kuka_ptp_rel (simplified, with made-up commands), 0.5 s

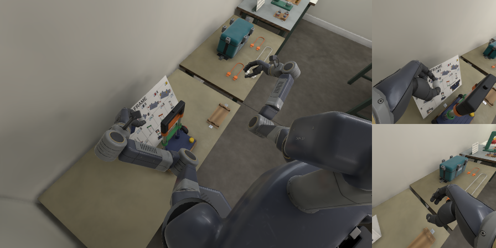R joints 35 46 23 72 27 -87 -1, 561 -500 308, 37 53 -77, 82 -58 0, 34, tips 15 22 125, 24 71 125, 6 72 125, -10 40 66, -22 39 60. L joints -27 50 56 113 5 -115 -4, 503 164 386, 9 -63 -77, -99 -12 -1, 8, tips 15 -30 124, 16 -61 125, 7 -45 63, -10 -43 56, -22 -42 51. Torso joints 635. Base. Camera 123 251 1016, 38 -33 -87, -51 -86 10

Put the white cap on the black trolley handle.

R: PTP_REL {A1 0.08, A2 0.08, A3 0.02, A4 -0.17, A5 0.02, A6 0.02, A7 -0.07}
R: GRIP(34.3)
L: PTP_REL {A1 20.10, A2 -6.52, A3 -34.13, A4 -0.66, A5 24.68, A6 -0.03, A7 24.05}
L: GRIP(0.0)
